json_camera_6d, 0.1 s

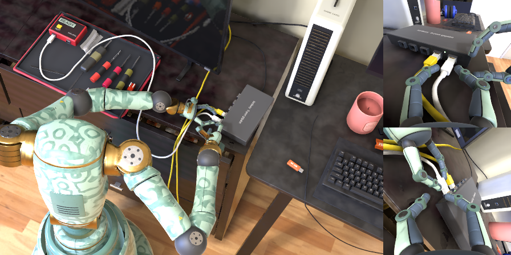R 76 -7 1946, 16 -59 79, 64 -55 -54, 21, tips 0 -30 97, 0 2 95. L 67 -31 1980, 94 28 18, -16 85 -49, 20, tips 0 16 97, 0 -16 97. Camera 1714, 5 -50 -87
{"right": {"position": [0.076, -0.007, 1.946], "rotation": [-0.753, -0.591, -0.289, 0.639, -0.551, -0.537], "gripper": 0.021, "thumb": [0.000, -0.030, 0.097], "index": [0.000, 0.002, 0.095]}, "left": {"position": [0.067, -0.031, 1.980], "rotation": [0.289, -0.436, -0.852, -0.164, 0.855, -0.493], "gripper": 0.020, "thumb": [0.000, 0.016, 0.097], "index": [0.000, -0.016, 0.097]}}

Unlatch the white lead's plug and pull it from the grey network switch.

{"right": {"position": [0.077, -0.007, 1.946], "rotation": [-0.753, -0.592, -0.289, 0.639, -0.551, -0.536], "gripper": 0.021, "thumb": [0.000, -0.029, 0.096], "index": [0.000, 0.002, 0.095]}, "left": {"position": [0.067, -0.030, 1.981], "rotation": [0.289, -0.436, -0.852, -0.164, 0.854, -0.493], "gripper": 0.017, "thumb": [0.000, 0.013, 0.097], "index": [0.000, -0.013, 0.097]}}
